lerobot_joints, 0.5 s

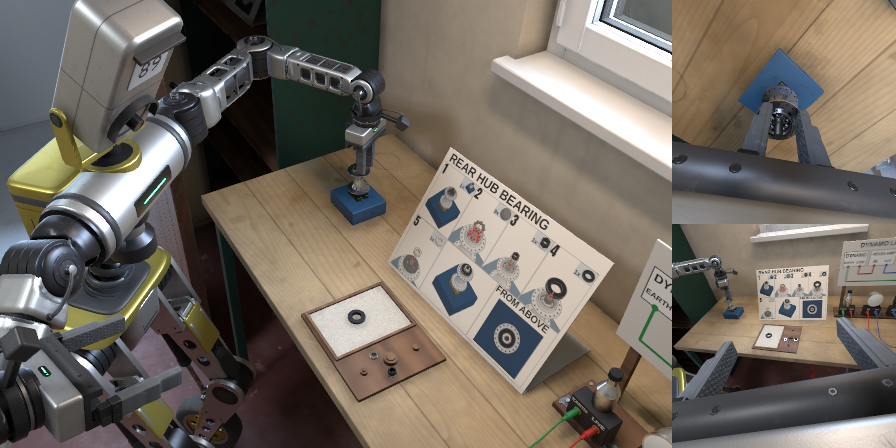R joints 17 64 47 103 -50 97 -32, 321 -373 441, 47 84 -26, 88 -46 10, 110. L joints 95 86 -96 101 -90 90 0, 372 462 140, 0 0 -100, -26 -97 0, 27. Torso joints 415. Base. Camera 664 -742 1019, -22 73 -65, 96 29 0
{"right_j1.pos": 16.5, "right_j2.pos": 64.4, "right_j3.pos": 47.1, "right_j4.pos": 102.6, "right_j5.pos": -50.1, "right_j6.pos": 97.3, "right_j7.pos": -31.7, "right_grip.pos": 100, "left_j1.pos": 95.3, "left_j2.pos": 86.3, "left_j3.pos": -95.7, "left_j4.pos": 101.5, "left_j5.pos": -89.7, "left_j6.pos": 89.7, "left_j7.pos": 0.3, "left_grip.pos": 24, "t1.pos": 415.1, "forward.pos": 0.0, "left.pos": 0.0, "turn_left.pos": 0.0}

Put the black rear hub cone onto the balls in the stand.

{"right_j1.pos": 16.5, "right_j2.pos": 64.4, "right_j3.pos": 47.1, "right_j4.pos": 102.6, "right_j5.pos": -50.1, "right_j6.pos": 97.3, "right_j7.pos": -31.7, "right_grip.pos": 100, "left_j1.pos": 96.9, "left_j2.pos": 86.5, "left_j3.pos": -93.5, "left_j4.pos": 101.6, "left_j5.pos": -88.8, "left_j6.pos": 93.0, "left_j7.pos": 0.5, "left_grip.pos": 24, "t1.pos": 415.1, "forward.pos": -0.1, "left.pos": 0.0, "turn_left.pos": 0.0}
